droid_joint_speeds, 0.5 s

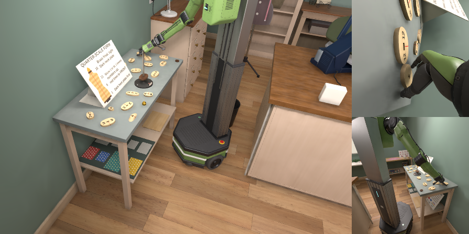R joints -14 39 48 16 -14, 336 -595 795, 32 -66 -68, 90 43 1, 52, tips 15 1 125, 15 92 125, 6 43 74, -10 40 66. Torso joints 861. Base. Camera 1098 1340 1811, -40 -66 -64, -88 47 6

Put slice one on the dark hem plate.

[0.00, 0.00, -0.01, 0.00, 0.00, 0.80, 0.000, 0.025, 0.000, 0.000, -0.032, 0.000, 0.000, 0.000, 0.000, 0.000, 0.000, 0.000, 0.000, 0.000, 0.000, 0.000]
